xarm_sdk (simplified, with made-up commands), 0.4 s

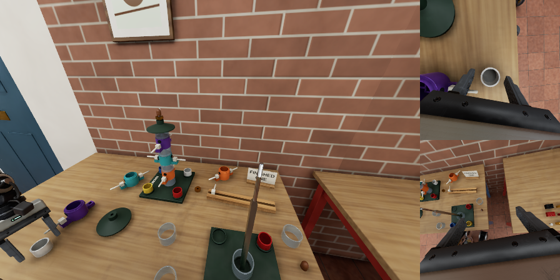R 339 -267 434, 54 20 -82, 34 -94 0, 110. L 147 611 31, -2 -34 -94, -100 5 0, 66. Base. Camera 125 37 498, 83 36 -43, 40 -92 0
right.set_servo_cartesian([338.9, -266.5, 434.2, -179.9, -35.1, 19.8])
right.set_gripper_position(850)
left.set_servo_cartesian([147.0, 611.5, 30.9, 179.9, -19.8, -92.9])
left.set_gripper_position(508)
base.move(0.0, 0.0, 0.0)

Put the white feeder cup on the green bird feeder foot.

right.set_servo_cartesian([338.9, -266.7, 434.2, -179.9, -35.1, 19.8])
left.set_servo_cartesian([146.6, 609.7, 26.5, 180.0, -19.7, -92.9])
left.set_gripper_position(281)
